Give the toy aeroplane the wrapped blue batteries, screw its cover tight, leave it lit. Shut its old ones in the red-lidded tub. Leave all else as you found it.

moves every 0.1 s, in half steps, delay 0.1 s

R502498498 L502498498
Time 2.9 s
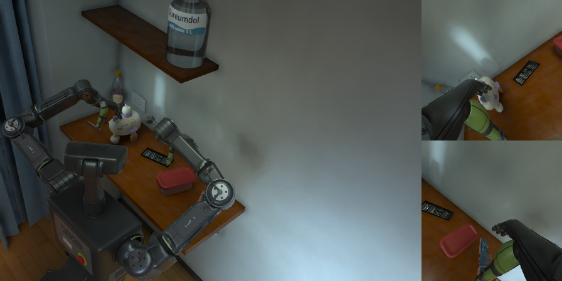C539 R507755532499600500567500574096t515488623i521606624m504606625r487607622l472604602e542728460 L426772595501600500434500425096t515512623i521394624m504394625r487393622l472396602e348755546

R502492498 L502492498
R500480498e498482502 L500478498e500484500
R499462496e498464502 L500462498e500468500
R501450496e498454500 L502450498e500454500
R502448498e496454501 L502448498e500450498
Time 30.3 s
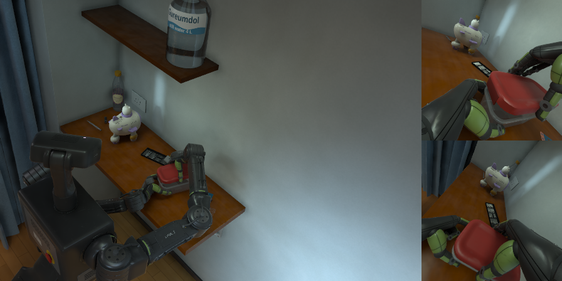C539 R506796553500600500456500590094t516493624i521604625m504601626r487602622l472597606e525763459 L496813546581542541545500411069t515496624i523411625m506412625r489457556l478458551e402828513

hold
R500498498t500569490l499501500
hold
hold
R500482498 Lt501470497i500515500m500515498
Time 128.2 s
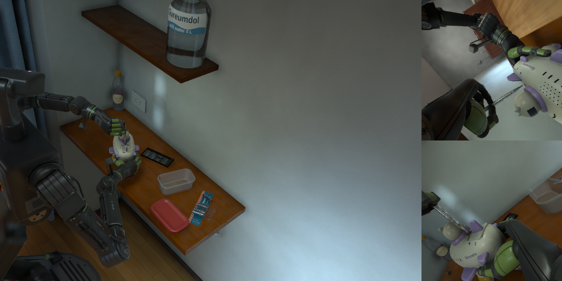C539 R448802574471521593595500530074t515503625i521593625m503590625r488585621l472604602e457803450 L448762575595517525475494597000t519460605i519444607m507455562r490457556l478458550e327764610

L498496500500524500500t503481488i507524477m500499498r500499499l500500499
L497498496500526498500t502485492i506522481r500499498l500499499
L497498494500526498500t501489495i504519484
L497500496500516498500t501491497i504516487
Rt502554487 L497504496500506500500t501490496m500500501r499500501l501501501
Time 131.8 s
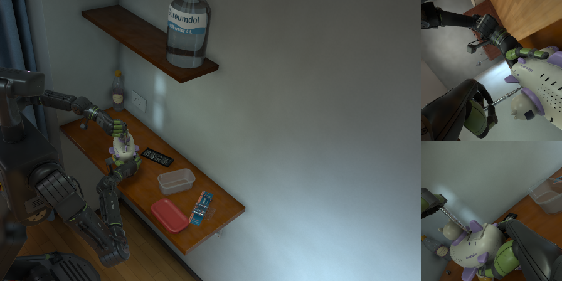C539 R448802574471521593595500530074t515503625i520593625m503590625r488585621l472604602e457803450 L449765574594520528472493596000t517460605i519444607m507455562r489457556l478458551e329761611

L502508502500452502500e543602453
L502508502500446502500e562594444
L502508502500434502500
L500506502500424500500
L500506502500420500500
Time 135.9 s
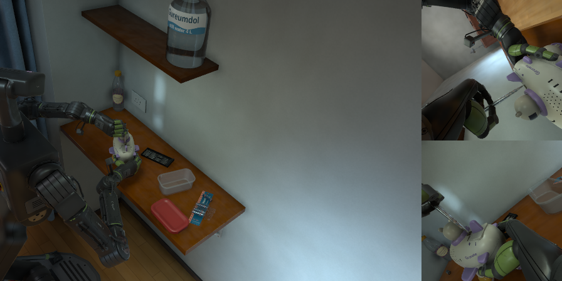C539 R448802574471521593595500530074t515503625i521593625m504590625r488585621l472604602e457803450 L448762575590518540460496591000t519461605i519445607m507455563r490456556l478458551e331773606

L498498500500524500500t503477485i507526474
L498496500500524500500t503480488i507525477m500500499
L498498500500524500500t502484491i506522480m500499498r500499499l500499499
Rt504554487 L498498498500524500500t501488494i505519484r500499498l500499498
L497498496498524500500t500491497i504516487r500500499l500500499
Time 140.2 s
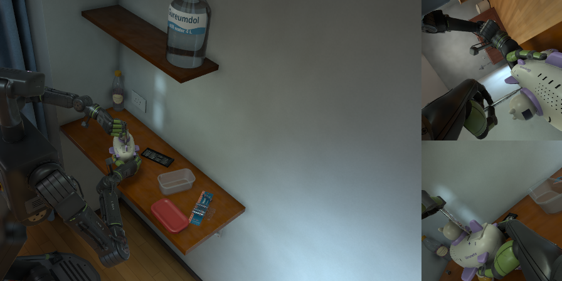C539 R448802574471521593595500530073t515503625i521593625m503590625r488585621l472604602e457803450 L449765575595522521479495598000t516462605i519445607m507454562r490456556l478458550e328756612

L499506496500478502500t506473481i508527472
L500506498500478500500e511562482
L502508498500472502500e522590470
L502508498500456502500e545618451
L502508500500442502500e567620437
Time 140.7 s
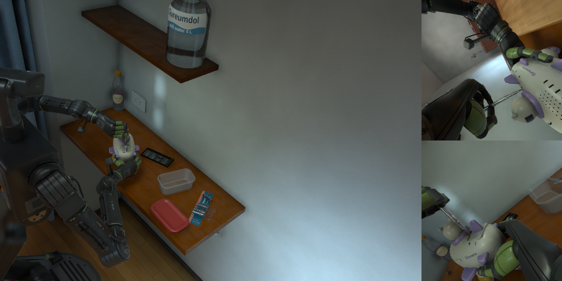C539 R448802574471521593595500530073t515503625i521593625m503590625r488585621l472604602e457803450 L449765575588523542458494591000t516461605i519444607m507454562r490456556l478458550e331767609

L502508502500432502500
L503506504500420502500
L500506502500408500500
L498504500502404500500t507475482e647532403
L495500497502410502500
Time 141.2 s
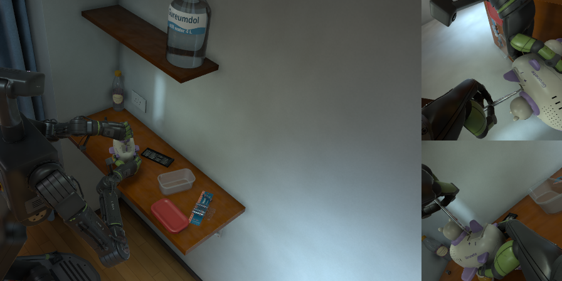C539 R448802574471521593595500530073t515503625i521593625m503590625r488585621l472604602e457803450 L449764578540523589409495542000t516460605i519444607m507454562r490456556l478458550e358791590

L495486497500442502500
L495476497500486500500
L494482501500540498500t505477484i507527474
L494494503500580498500t504480488i506525478m500500499r500500499l500500499e388498578
L492500501500594498500t504484491i506522481m500500498r500499498
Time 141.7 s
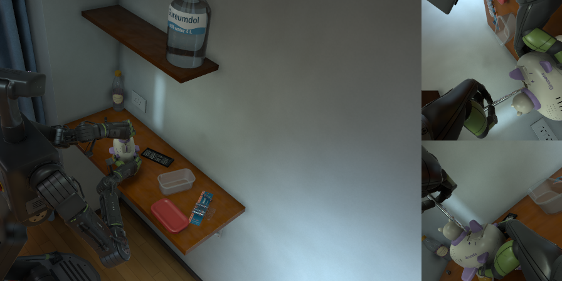C539 R448802574471520593595500530074t515503625i521593625m503590625r488585621l472604602e457803450 L449762578529523593405495531000t517461605i519444607m507454562r490456556l478458550e373791582

L493500497498592498500t503485492i505521482m500500499
L493498495498578498500t504481489i506523479r499500500
L493496497498564498500t505478486i507525476m500500501l500500501
L495496497498558498500t505475483i507526473m500500502
L496496499498552498500t506474482i508527472r500500501e441426539
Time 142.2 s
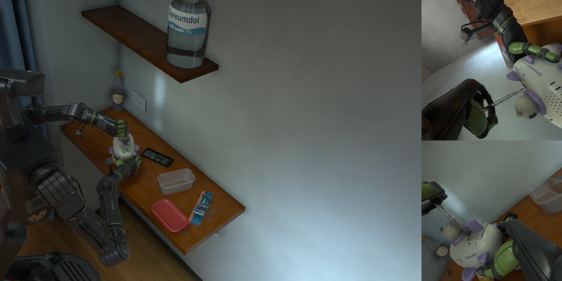C539 R448802574471521593595500530074t515503625i521593625m503590625r488585621l472604602e457803450 L449763575583523551449494586000t517461605i519445607m507454561r489456555l478458550e339780603

L496496501498544498500
L496496503500538498500
L496496503500534500500e491478507
L498498498498534500500t505476484i507527473e507518493
L497498494498534498500t504479487i506524477m500500499r500500499e518536487
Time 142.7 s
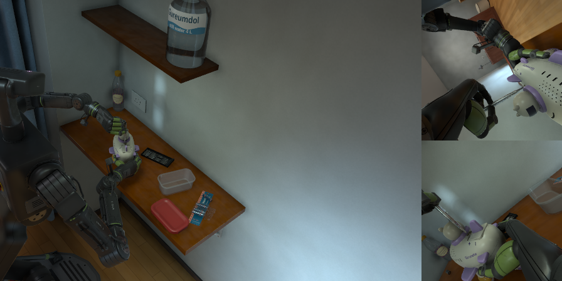C539 R448802574471521593595500530074t515503625i521593625m503590625r488585621l472604602e457803450 L449763575596523518483495598000t517461605i519445607m507454562r490456556l477458550e329765610

L497498494500522498500t504483491i506522481m500499497r500499498l500499498
L499502496t503487494i504519484
L499502496500502500500t503491496i504516487m500500499l501500499
L499504496m500501501r500500501l501501501
hold
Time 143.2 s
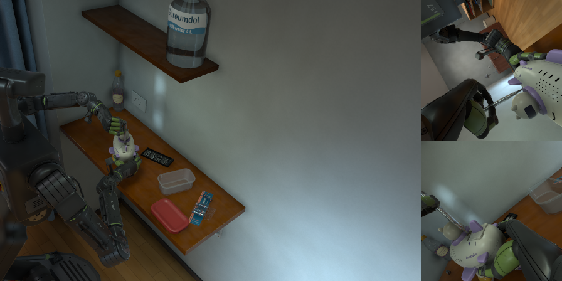C539 R448802574471521593595500530074t515503625i521593625m503590625r488585621l472604602e457803450 L448764574597523505496495600000t518463606i519446607m507454560r490456554l477457549e331770608

hold
hold
L498494498503502495500t502488495i504515488m500500501r500501500
L498494500505502493500
hold
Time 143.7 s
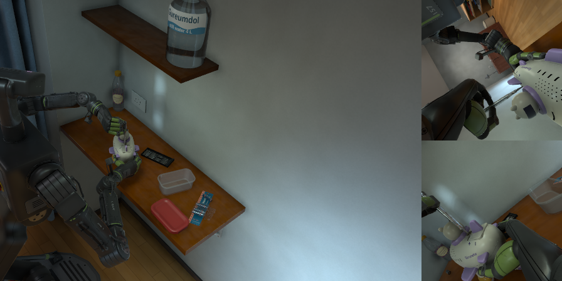C539 R448802574471521593595500530074t515503625i521593625m503590625r488585621l472604602e457803450 L448763574598521504497494600000t518463606i519446607m507455561r490457555l478458550e331771608

L500502498
hold
hold
hold
L497496496504502499500
L497494496506502497500
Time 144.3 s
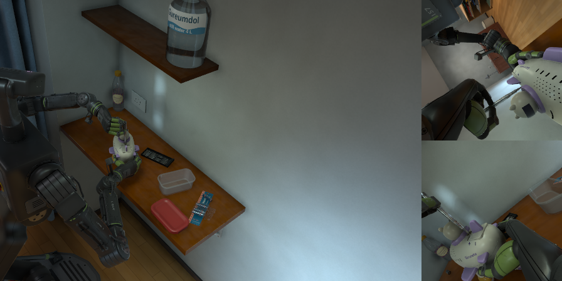C539 R448802574471521593595500530074t515503625i521593625m503590625r488585621l472604602e457803450 L449764574598520504497493600000t518463606i519446607m507454562r490457555l478458550e331771607

L499496496504502497500
L500500498
hold
hold
hold
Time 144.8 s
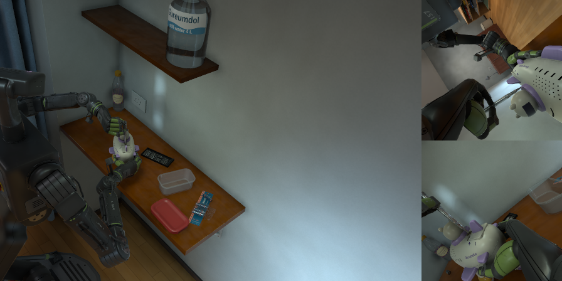C539 R448802574471521593595500530074t515503625i521593625m503590625r488585621l472604602e457803450 L448764574598518503498491600000t518463606i519446607m507454562r490457555l478458550e331772607

L499508496
L499518496502498500500
L500514498502486502500
L502510500501472504500t503484492i505517485m500500501l501500501e484468513
L502508500500468502500t503481490i505520483e486468512
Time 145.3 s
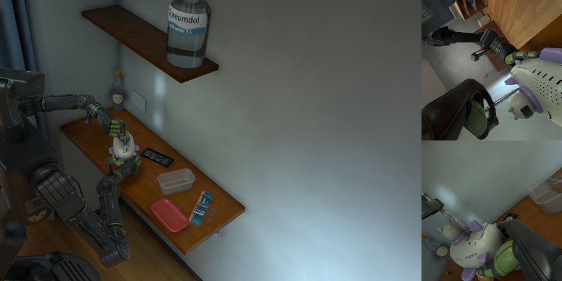C539 R448802574471521593595500530073t515503625i521593625m503590625r488585621l472604602e457803450 L449765574598518511491490599000t517463606i519446607m507454562r490457555l478458550e330772607

L502508500500468502500t504478487i506522480
L501508496500468502500t505475484i507524477
L501508496500464502500t506472480i508526473
L502508498500456502500
L502508500500448500500t506473482i508527472
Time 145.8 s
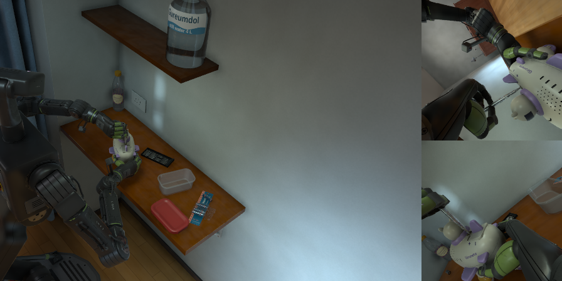C539 R448802574471521593595500530073t515503625i520593625m503590625r488585621l472604602e457803450 L449765575590519540462490592000t517461605i519445607m507454563r490457556l478458551e331772607

L502506502500444500500
L504508501500434502500
L504506501502422502500
L502506500502412502500
L498504500500404502500
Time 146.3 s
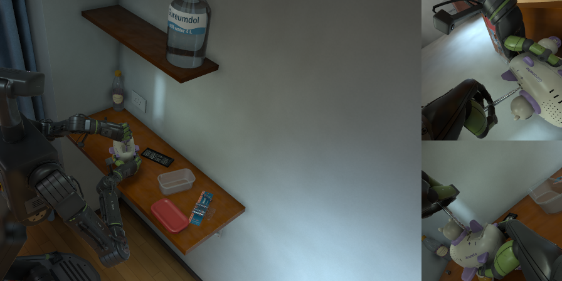C539 R448802574471521593595500530073t515503625i520593625m503590625r488585621l472604602e457803450 L449764577552518583417490554000t517460605i519444607m507454563r490457556l478458551e353792591

L496496499500418500500
L495482497502454500500
L494478499502502500500
L494486501500554498500t504478485i507526474m500500499
L494496501498584498500t503482489i506524478m500500498r500499498l500499499
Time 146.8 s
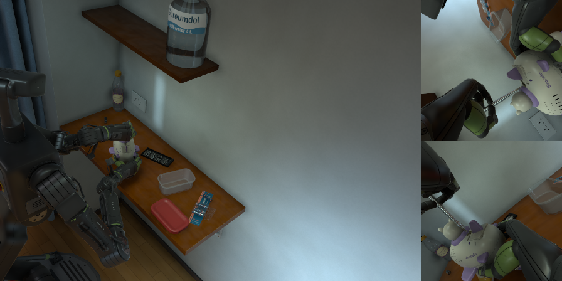C539 R448802574471520593595500530074t515503625i521593625m503590625r488585621l472604602e457803450 L448762578519518596403490521000t518460605i519444607m507454563r490457556l478458551e376794575

L492498499498590498500t503486492i506521482
L493498497500586498500t503485492r500499499l500500499
L493498497498572498500t503481489i506523479m500500501l500501500
L494496499498562498500t504477486i507524476r500500501l500501501e410442558
L495496497498558498500t504475483i507526473
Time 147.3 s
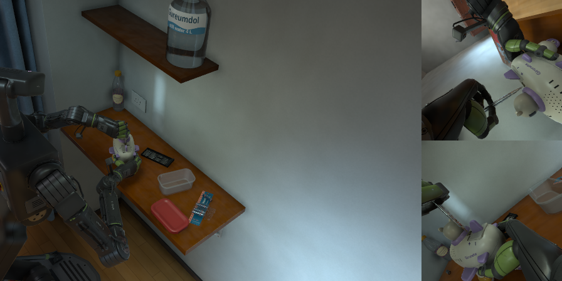C539 R448802574471521593595500530074t515503625i521593625m503590625r488585621l472604602e457803450 L449762576579519558443489581000t518462605i519445607m507455561r490456554l478458550e344787597

L496496499498552498500t505473482i508527472
L494496503498546498500
L494496503500542498500t504474482e479460519
L496496503500540500500e502502500
L497498496498540500500t504477484i508527473e520530487
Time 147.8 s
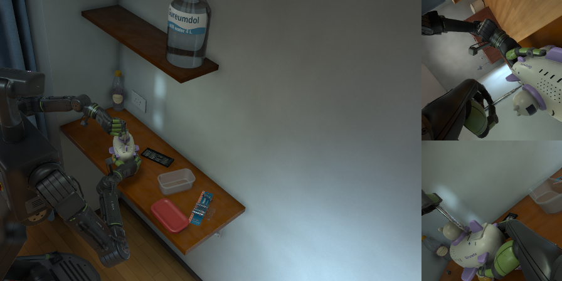C539 R448802574471521593595500530074t515503625i521593625m503590625r488585621l472604602e457803450 L448763575596519519483490598000t518460605i519444607m507454562r490456555l478458550e330771607

L497498494498528498500t503480488i507525477
L499502494500512498500t503484492i506522481m500500498r499499499l500499499e512524488
L499504496t502489495i505519484
Lt501491497i504516487m500500499r500500499
L498500498t501491496m500500501l501501500
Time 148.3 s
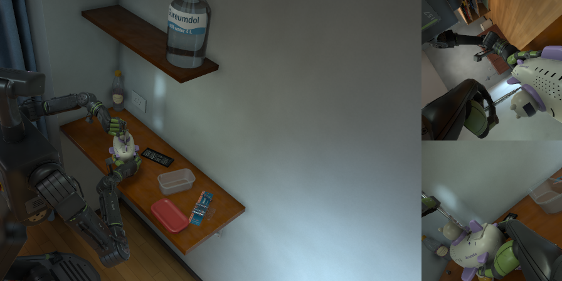C539 R448802574471521593595500530074t515503625i521593625m503590625r488585621l472604602e457803450 L449764574598518503499490600000t518462606i519445607m507454560r489456555l477457550e333777604

hold
L500500498
Lt501488495m500500501r500500501l501500501
hold
Rt502554487m502480496
L498496498
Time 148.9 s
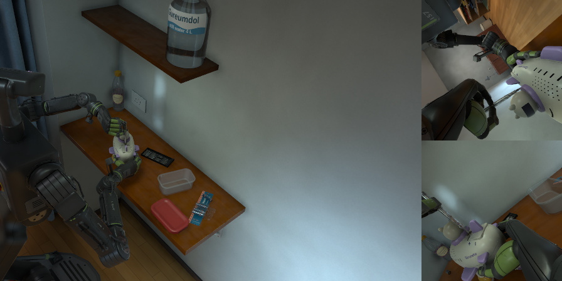C539 R448802574471521593595500530074t515503625i521593625m504590625r488585621l472604602e457803450 L449764574598518503498490599000t518463607i519446607m507454562r490456555l478458550e333778604

L500494500498498500500
L500492500498504500500
L500494500498520500500
L498496498498532500500
L496496499500536500500
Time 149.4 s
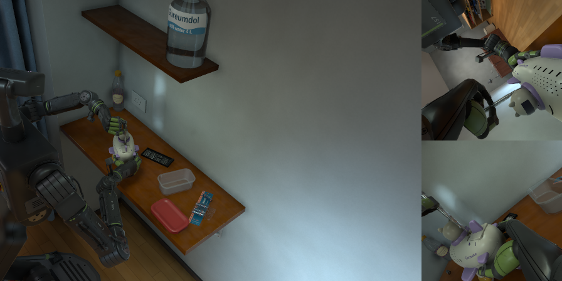C539 R448802574471521593595500530074t515503625i521592625m504590625r488585621l472604602e457803450 L448763574598519494507492599000t518463607i519446607m507454562r490456556l478458551e335778604

L496498499500532498500
L498500498500518498500
L499502496
hold
hold
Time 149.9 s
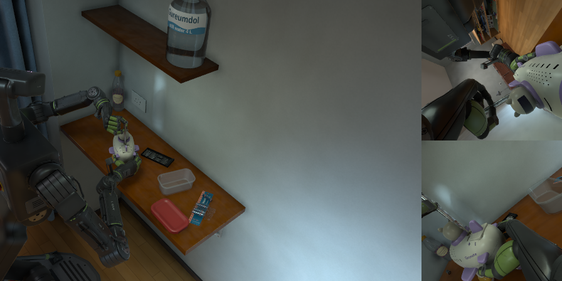C539 R448802574471521593595500530074t515503625i521592625m504590625r488585621l472604602e457803450 L448764574595518477525491596000t518463607i519446607m507454562r490456556l478458551e341779603

hold
L500498500499498504500
Rt504554487 L500496500499496506500
L500498500
L500502498
hold
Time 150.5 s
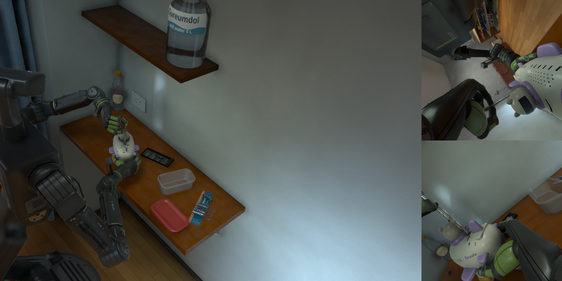C539 R448802574471521593595500530074t515503625i521592625m504590625r488585621l472604602e457803450 L448764574595521478524493597000t518463607i519446607m507454562r490456556l478458551e341778604

hold
hold
L500496498498500498500
L500494498496500499500
hold
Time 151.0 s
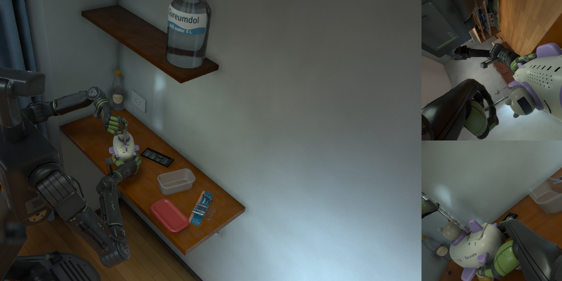C539 R448802574471521593595500530074t515503625i521592625m504590625r488585621l472604602e457803450 L448764574595520478524494597000t518463607i519446607m507454562r490456556l478458551e341779603

L498500498
hold
hold
L500498498
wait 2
L500496498
L500494498502500500500
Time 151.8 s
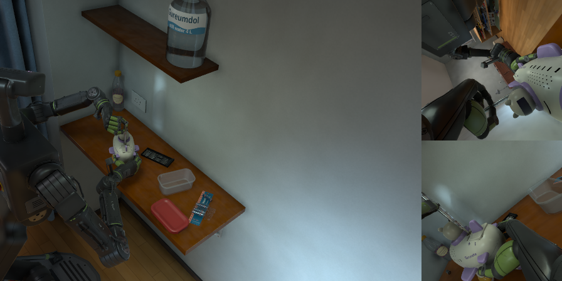C539 R448802574471521593595500530074t515503625i521592625m504590625r488585621l472604602e457803450 L448764574595520478524494597000t518463607i519446607m507454562r490456556l478458551e341779603

L500496498
L498500498t501487494i504515488
L498502498
hold
hold
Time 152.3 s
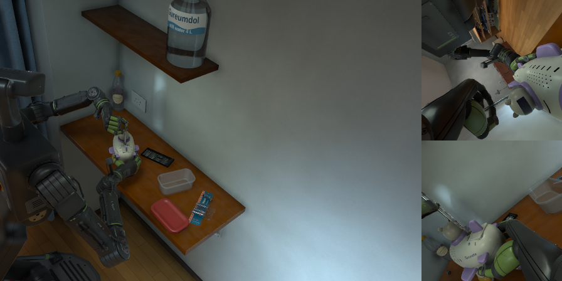C539 R448802574471521593595500530074t515503625i521592625m504590625r488585621l472604602e457803450 L448764574595520478524494597000t518463607i519446607m507454562r490456556l478458551e341779603

hold
L500506498
L502514498500494500500
L504512497502466502500
L504510497503440504500t502484491i504518485e439484509
L502506498500440502500t504481489i505520483e442468517
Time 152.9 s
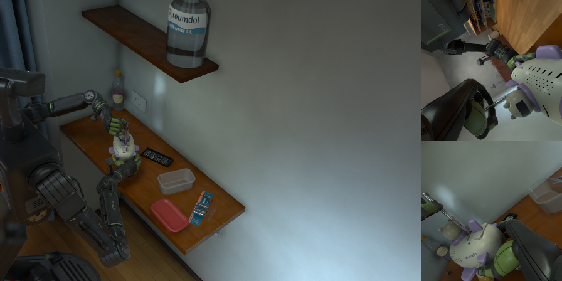C539 R448802574471521593595500530074t515503625i521593625m504590625r488585621l472604602e457803450 L449766574598521494507493599000t516463606i519445607m507454562r490456556l478458551e338780603

L500506498500452500500t505478486i506522480
L500506500500458500500t505476484i506524477
L500506498500460502500t506474482i507526474
L501506496500456502500t506473481i507527473
L501506496500452500500
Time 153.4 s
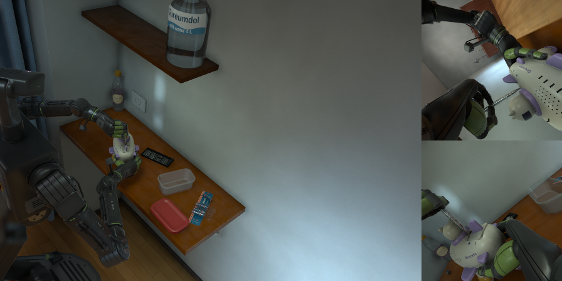C539 R448802574471521593595500530074t515503625i521593625m504590625r488585621l472604602e457803450 L449765575591521535466493594000t516462605i519445607m507454562r490456556l478458551e331776605

L502504500500450500500
L502504500500442502500
L502504500502432502500e598578412
L500504500502424500500i508527472
L498504498500420502500e613530418
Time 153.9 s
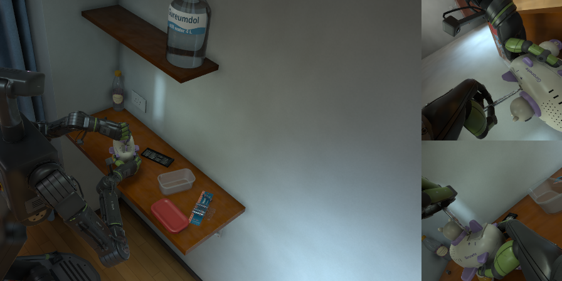C539 R448802574471521593595500530074t515503625i521593625m504590625r488585621l472604602e457803450 L450765577561520577423493563000t516461605i519445607m507454562r490456556l478458551e349794590

L496502499500418502500e612500435
L496500501502420500500
L496490499502442500500
L495476497500472500500
L494476501500520500500t506477484i507526474
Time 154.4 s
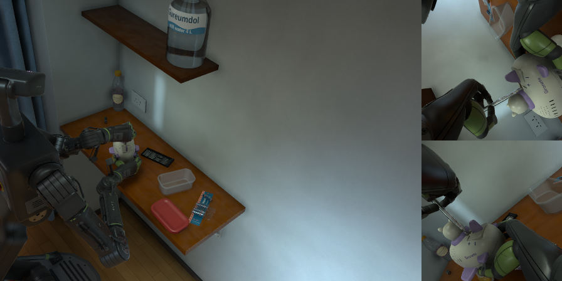C539 R448802574471520593595500530074t515503625i521592625m504590625r488585621l472604602e457803450 L448763578505521598400493507000t516461605i519445607m507454562r490456556l478458551e376796571

L494490503500566500500t505480488i506524478m500500499r499500499l500500499
L492498503500588498500t504484492i505521482m500499498r499499498l499499499e380504589
L494498501498588498500t504486493i505520484m500500499r500500499l500500499e369482599
L496498499498582498500t505481489i506522480
L495498497498572498500t505478486i506524477m500501501r500500501l501501501
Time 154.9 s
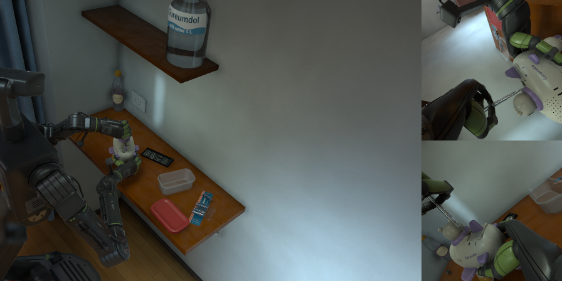C539 R448802574471521593595500530074t515503625i521592625m504590625r488585621l472604602e457803450 L449762578561520577423493563000t517462605i519445607m507454561r490456554l477457550e357795587

L495498497498564498500t505475483i507526474r500500501e408444562
L496496499498560498500t505473481i508527472m500500501
L496496501498554498500
L496496503498546498500t505474482e459434538
L496498503498544498500e484468517
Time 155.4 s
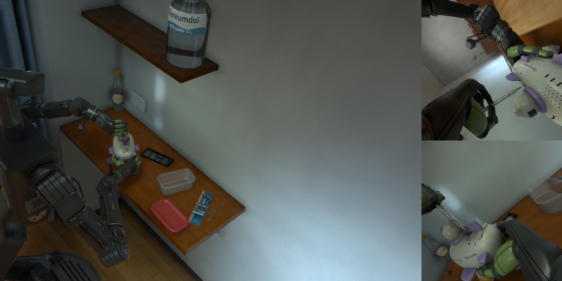C539 R448802574471521593595500530074t515503625i521592625m504590625r488585621l472604602e457803450 L449763575592521533468493594000t518461605i519445607m507455562r490456556l478458550e333778604

L498498500498544498500t505476484i508526474e508504499
L498496498500548498500t504478486i507525476e532532483
L495498497500562500500t504482489i506523479m500500499r500500499l500499499e560534479
L493500497498576498500t503486493i505520483
L495498497497558496500t503485492
